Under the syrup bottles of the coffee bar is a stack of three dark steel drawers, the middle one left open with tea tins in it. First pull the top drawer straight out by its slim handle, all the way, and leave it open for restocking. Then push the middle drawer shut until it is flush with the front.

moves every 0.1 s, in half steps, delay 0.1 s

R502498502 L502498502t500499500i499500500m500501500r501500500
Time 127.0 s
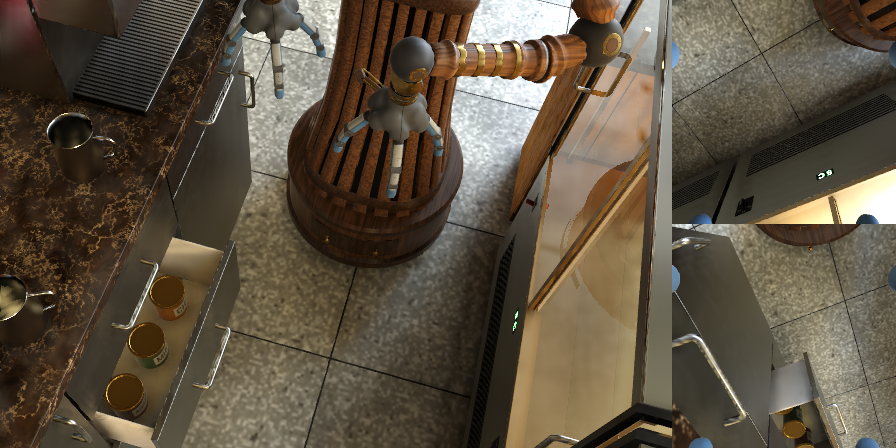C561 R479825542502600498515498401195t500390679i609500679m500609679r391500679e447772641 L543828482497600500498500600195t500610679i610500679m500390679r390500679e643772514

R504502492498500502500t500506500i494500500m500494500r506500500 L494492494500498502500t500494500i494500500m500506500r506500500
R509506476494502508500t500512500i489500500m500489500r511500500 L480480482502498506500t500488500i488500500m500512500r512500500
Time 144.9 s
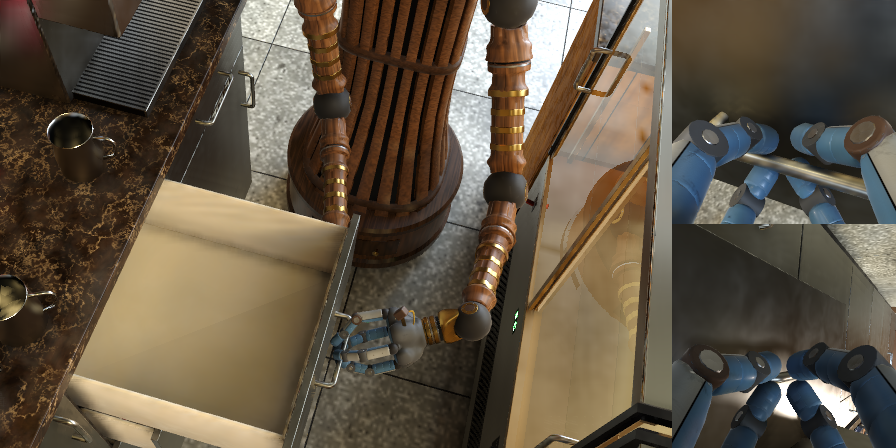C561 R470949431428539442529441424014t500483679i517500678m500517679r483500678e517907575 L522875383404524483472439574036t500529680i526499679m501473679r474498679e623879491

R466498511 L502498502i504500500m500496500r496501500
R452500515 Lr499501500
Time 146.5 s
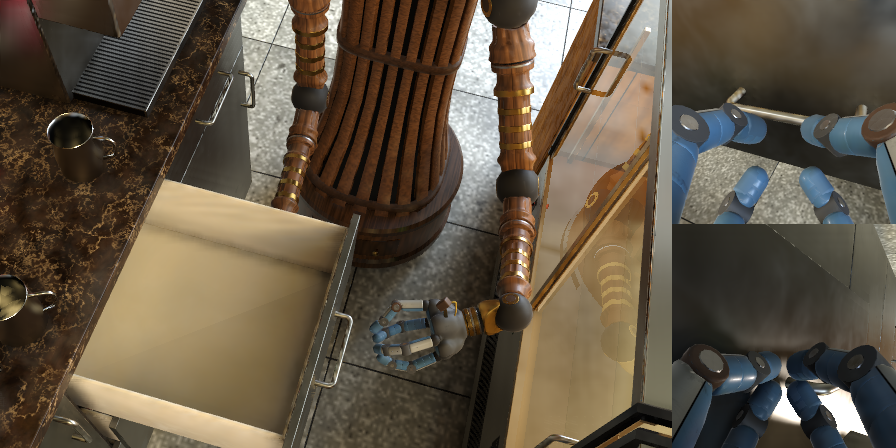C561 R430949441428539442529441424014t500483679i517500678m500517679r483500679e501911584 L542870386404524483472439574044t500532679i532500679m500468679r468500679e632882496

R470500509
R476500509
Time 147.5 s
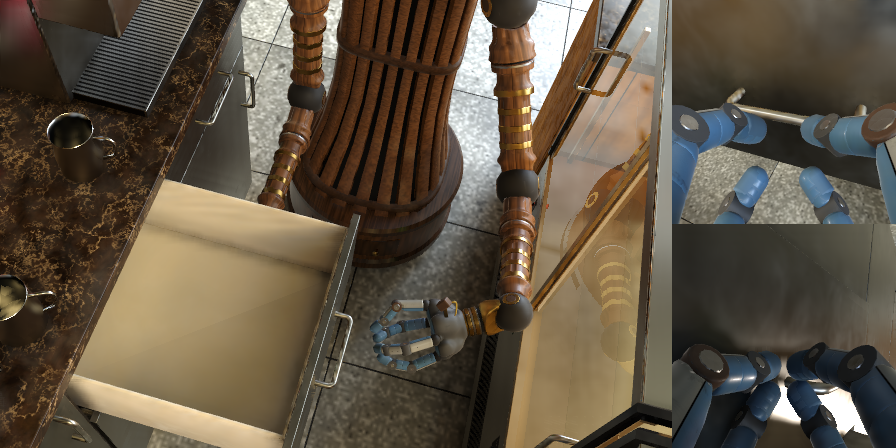C561 R422949443428539442529441424014t500483679i517500678m500517679r483500679e499911584 L542870386404524483472439574044t500532679i532500679m500468679r468500679e632882495

R492500504
R492500504
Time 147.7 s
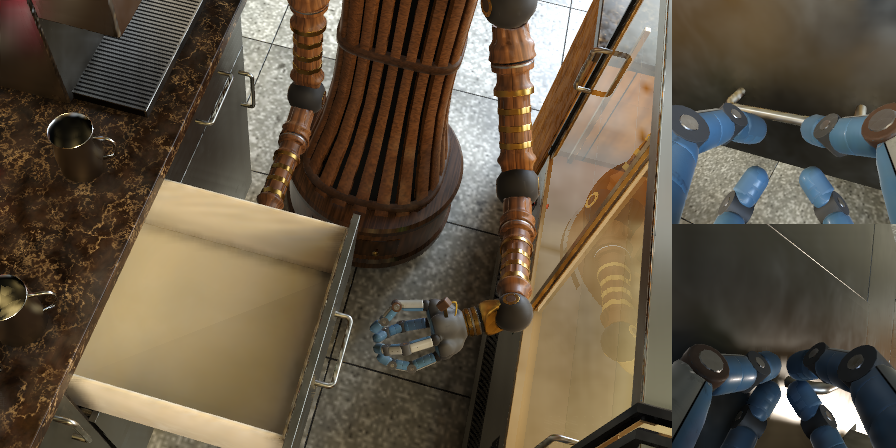C561 R421949443428539442529441424014t500483679i517500678m500517679r483500679e499911584 L542870386404524483472439574044t500532679i532500679m500468679r468500679e632882495

R492500504
R492498504r496499502
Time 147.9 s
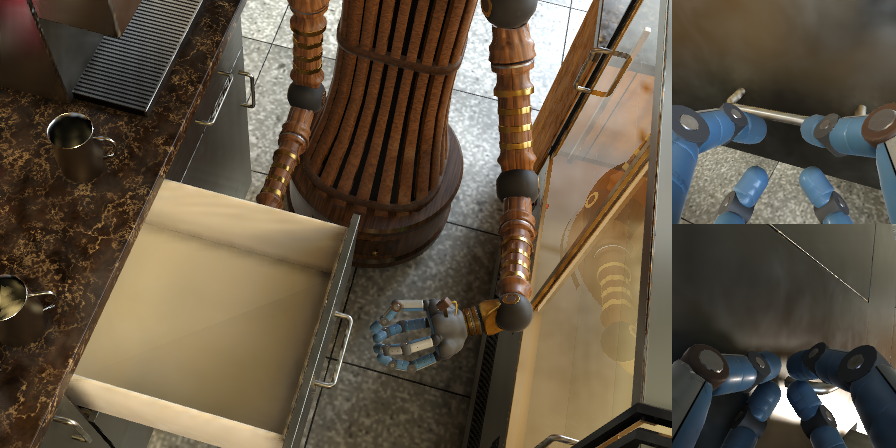C561 R421949444428539442529441424014t500483679i517500678m500517679r483500678e499911584 L542870386404524483472439574044t500532679i532500679m500468679r468500679e632882495

R492498504500500500500
R492500504
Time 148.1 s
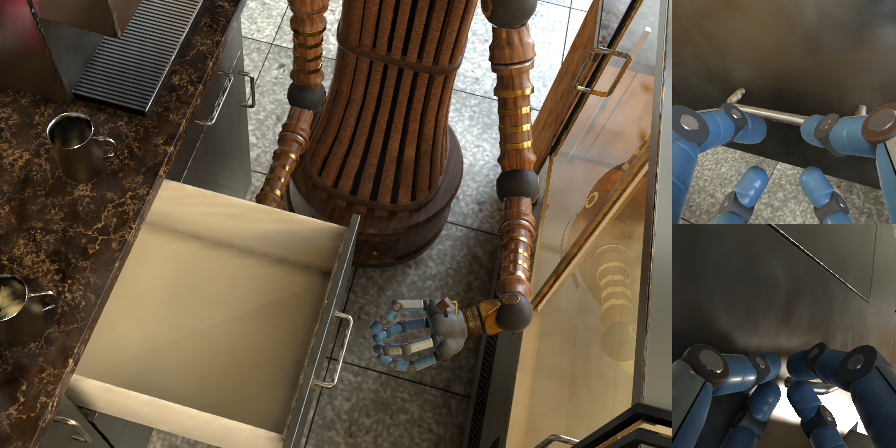C561 R420949444428539442529441424014t500483679i517500678m500517679r483500678e499911584 L542870386404524483472439574044t500532679i532500679m500468679r468500679e632882495

R492500504
R490500504
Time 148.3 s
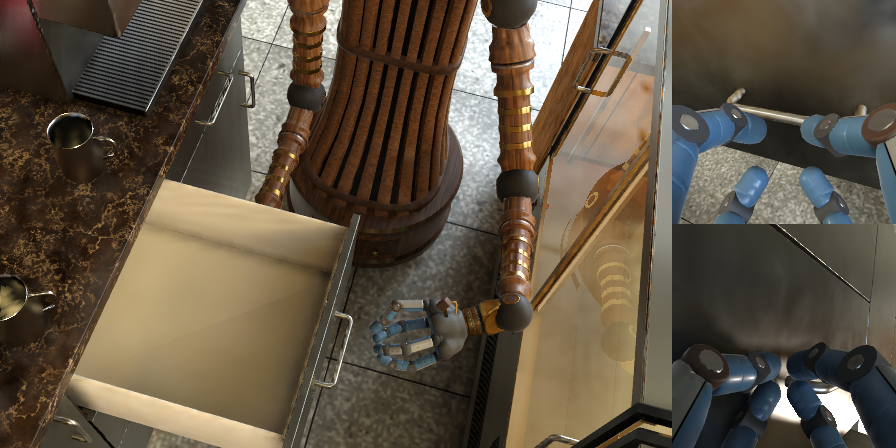C561 R420949444428538442530441424014t500483679i517500678m500517679r483500678e499911585 L542870386404524483472439574044t500532679i532500679m500468679r468500679e632882495

R490500504
Rr494498503
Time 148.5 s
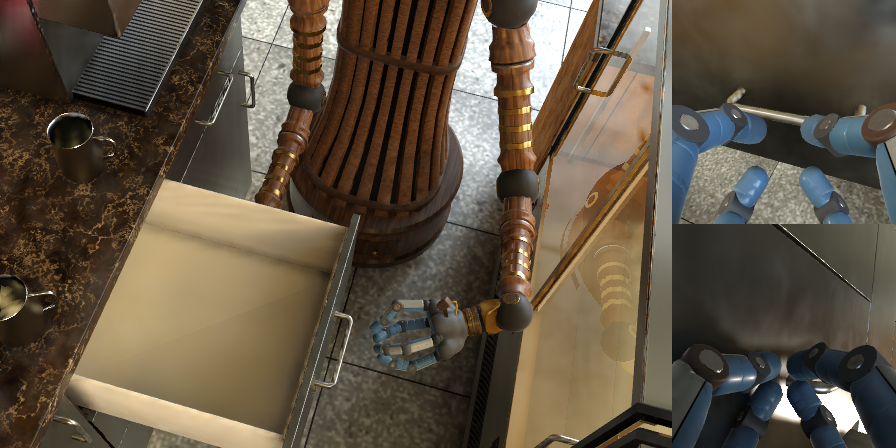C561 R419949444428538442530442424014t500483679i517500678m500517679r485501678e499911585 L542870386404524483472439574044t500532679i532500679m500468679r468500679e632882495

Rr493498503
Rr492498504
hold
Rr491497504
hold
Rr491497504
Rr490497504 L496498502
hold
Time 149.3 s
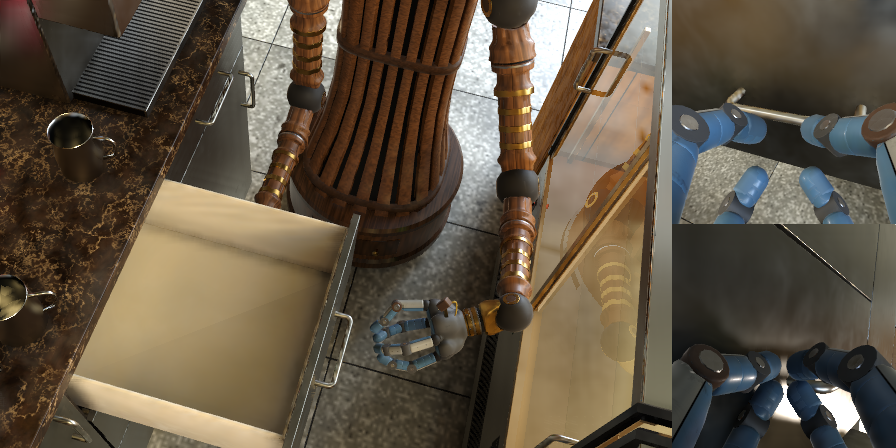C561 R419949444428538442530442424014t500483679i517500678m500517679r485501679e499911585 L542870386404524483472439574044t500532679i532500679m500468679r468500679e631882495

R492502504
Rr489496503
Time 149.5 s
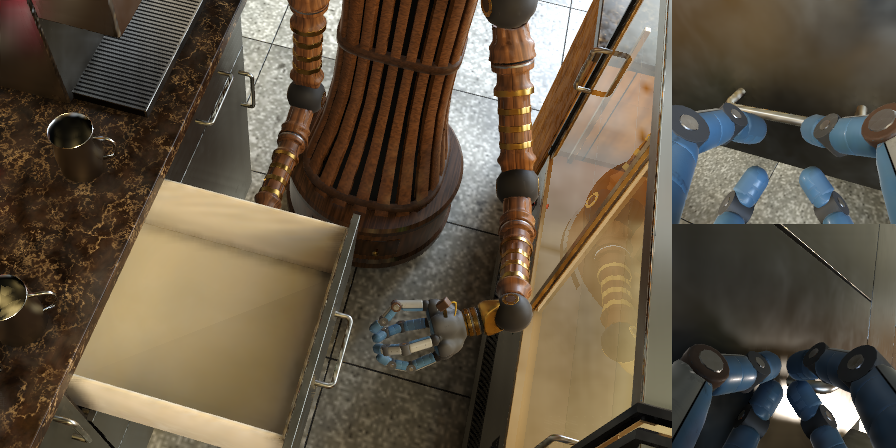C561 R419949444428538442530442424014t500483679i517500678m500517679r484501679e499911585 L541870386404524483472439574044t500532679i532500679m500468679r468500679e631882495

Rt500499500i501500500m500501500r488496503
R508502500t500493500i507500500m500507500r482496503e512500492
R530500495t500488500i512500500m500512500r474496503
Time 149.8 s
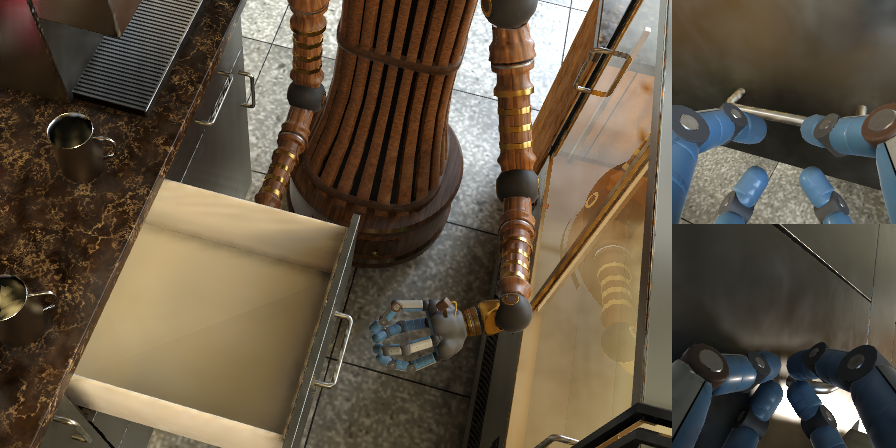C561 R419949444428538442530442424015t500482679i517500678m500517679r484501678e499911585 L541870386404524483472439574044t500532679i532500679m500468679r468500679e631882495

R558498487t500484500i517500501m500517501r469497501
R578500482t500483500i519500501m500519501r480501499 L500496502
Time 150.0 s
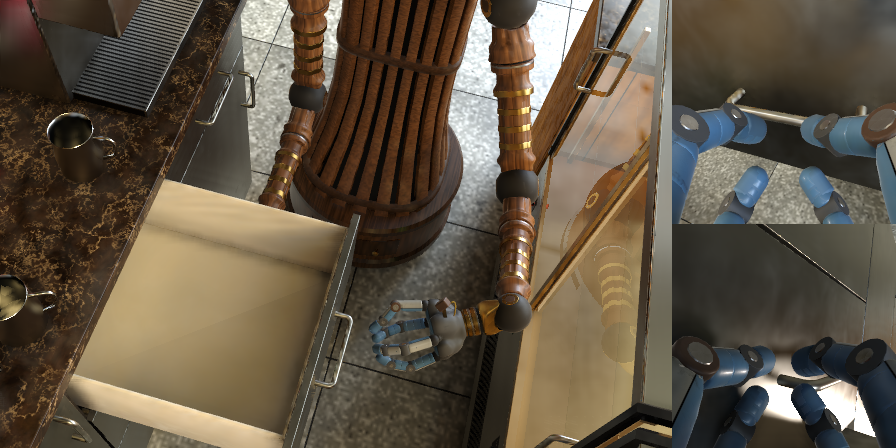C561 R424949443428538442529442424030t500474679i524500678m500524678r466497681e500911584 L541870386404524483472439574044t500532679i532500679m500468679r468500679e631882495

R574500482t500484500i518500501m500518500r491502498
R556498485t500489500m500512500r500503499 L500498502
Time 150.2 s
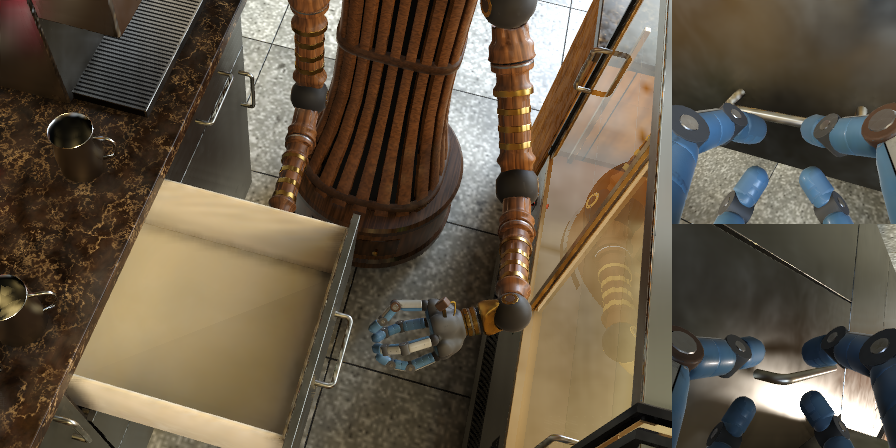C561 R433949441428538442530441425052t500464679i536500679m500536679r453498680e501911584 L541870386404524483472439574044t500532679i532500679m500468679r468500679e631882495

R532498493 L498498502
Rr502501500
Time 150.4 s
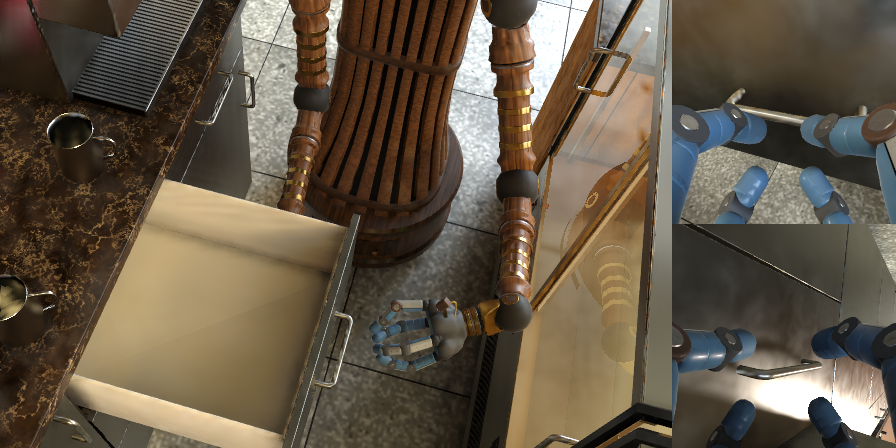C561 R438949439428538442529441424067t500456679i543500679m500543679r454499679e503911583 L541870386404524483472439574044t500532679i532500679m500468679r468500679e631882495

hold
hold
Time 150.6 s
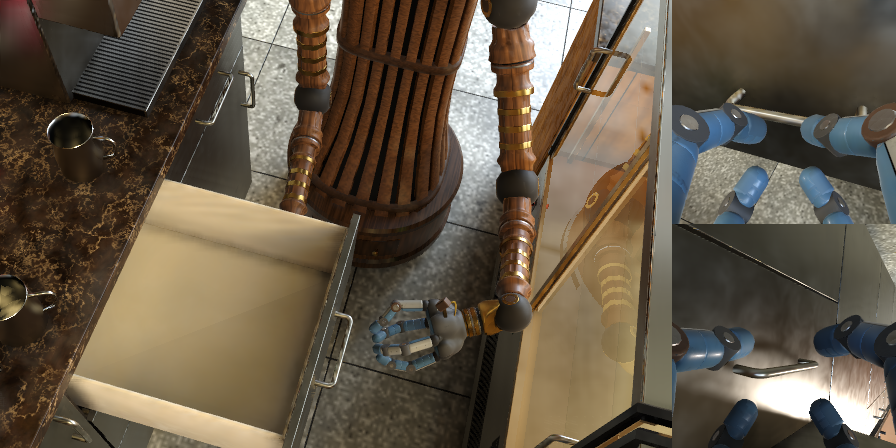C561 R439949439428539442529442424069t500455679i545500679m500544679r455500679e504911583 L541870386404524483472439574044t500532679i532500679m500468679r468500679e631882495

R500498500
hold
L500498502
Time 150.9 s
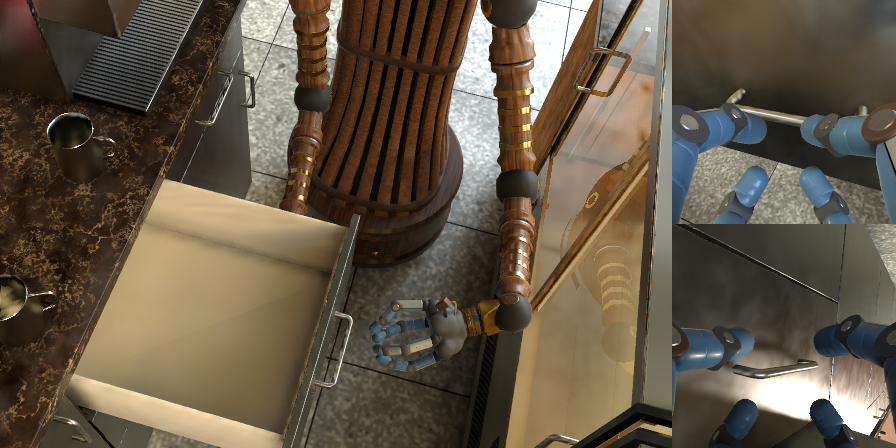C561 R439949439428539442529441424069t500455679i545500679m500544679r455500679e504911582 L541870386404524483472439574044t500532679i532500679m500468679r468500679e631882495

hold
hold
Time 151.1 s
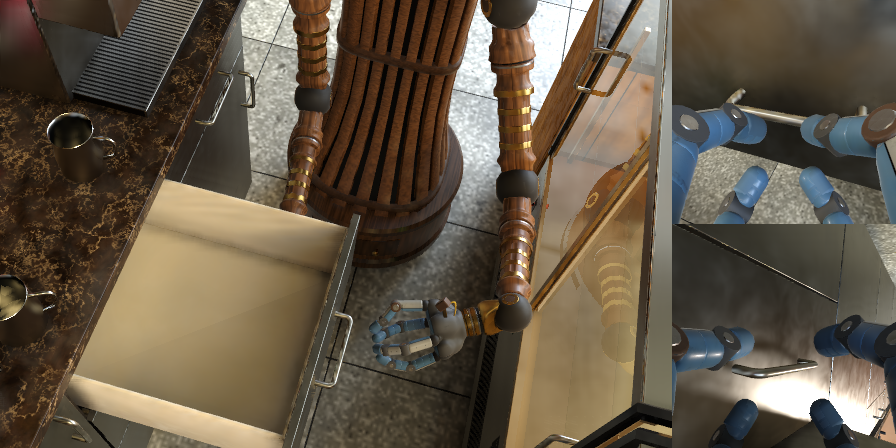C561 R439949439428539442529441424069t500455679i545500679m500544679r455500679e504911582 L541870386404524483472439574044t500532679i532500679m500468679r468500679e631882495

hold
hold
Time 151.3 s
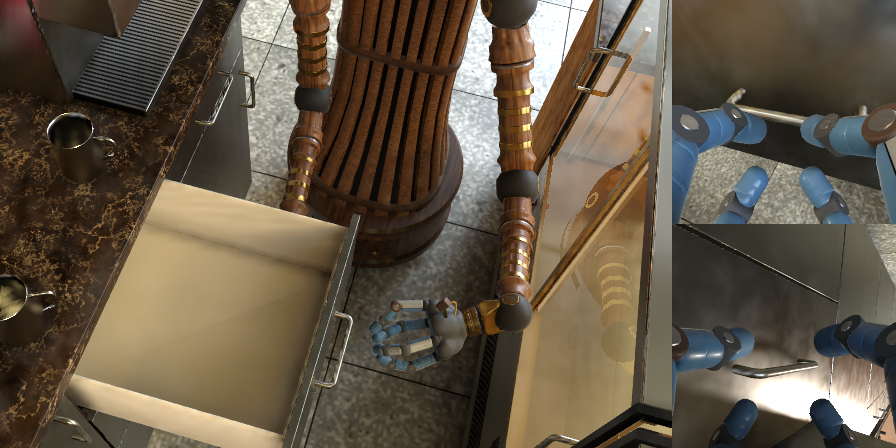C561 R439949439428539442529441424069t500455679i545500679m500544679r455500679e504911582 L541870386404524483472439574044t500532679i532500679m500468679r468500679e631882495

hold
hold
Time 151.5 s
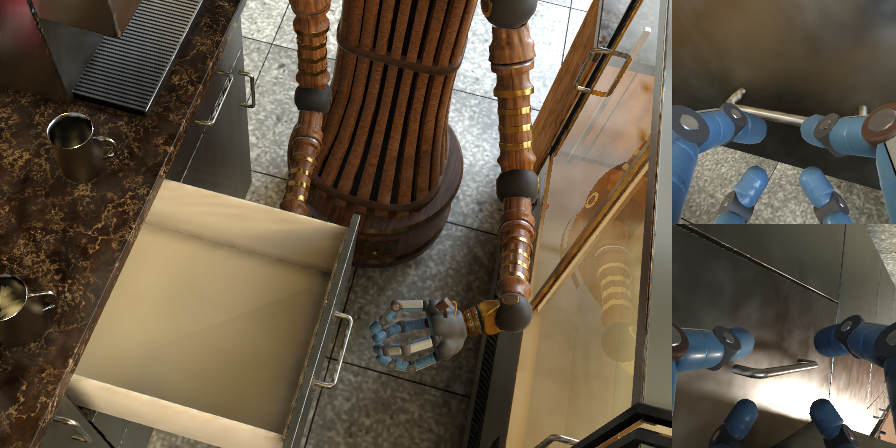C561 R439949439428539442529441424069t500455679i545500679m500544679r455500679e504911582 L541870386404524483472439574044t500532679i532500679m500468679r468500679e631882495

hold
hold
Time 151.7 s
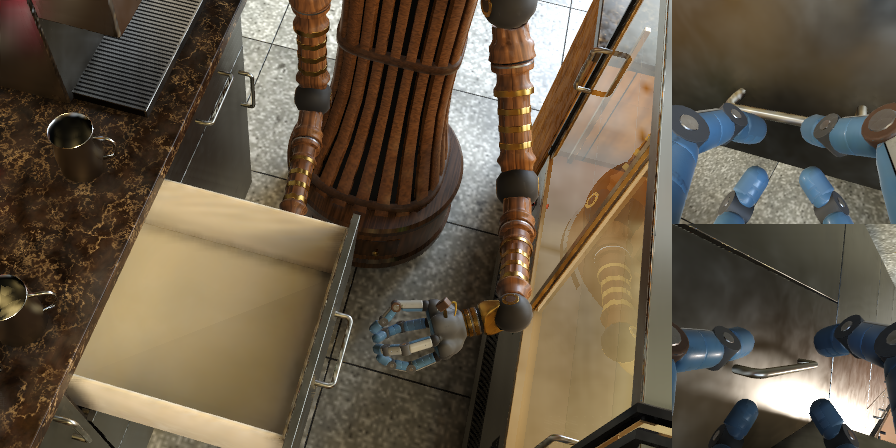C561 R439949439428539442529441424069t500455679i545500679m500544679r455500679e504911582 L541870386404524483472439574044t500532679i532500679m500468679r468500679e631882495

done
